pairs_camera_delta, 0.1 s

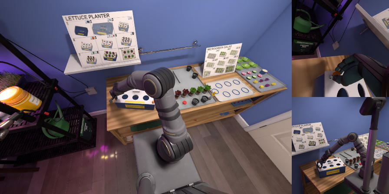R -238 5 762, 1 58 82, -71 -57 41, 11, tips 13 27 104, 20 50 105, 5 51 105. Base. Head -13 55. Camera 1517, 0 -58 -82

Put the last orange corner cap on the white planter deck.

position x=+0 y=+2 z=+2 rotation rx=+0.0 ry=-0.3 rz=+0.3 grip=-11 thumb thumb_x=+1 thumb_y=+12 thumb_z=-3 index index_x=-1 index_y=-6 index_z=-2 middle middle_x=+0 middle_y=-6 middle_z=-2 | base forward=+0 left=+0 turn_left=+0.0
